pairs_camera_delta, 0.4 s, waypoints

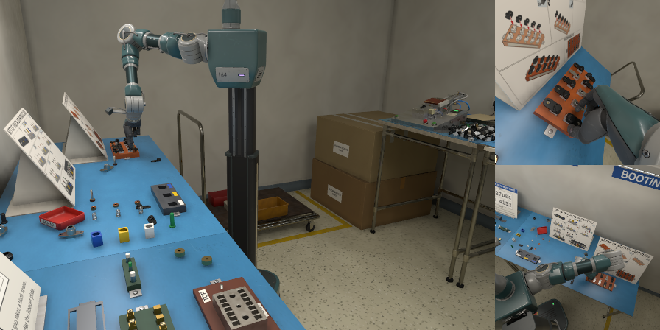R -540 -96 1711, -1 96 29, -45 -26 86, 17, tips 15 24 124, 15 69 125, 7 44 71, -10 40 64, -22 40 56. Base. Camera 1389, 1 -95 -30

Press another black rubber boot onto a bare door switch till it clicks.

position x=+16 y=+35 z=-147 rotation rx=+0.2 ry=-13.0 rz=-3.2 thumb thumb_x=+0 thumb_y=+0 thumb_z=+0 index index_x=+0 index_y=+0 index_z=+0 middle middle_x=-1 middle_y=-1 middle_z=+3 ring ring_x=+0 ring_y=+0 ring_z=+2 little little_x=+1 little_y=+0 little_z=+3 | base forward=+0 left=+0 turn_left=+0.0
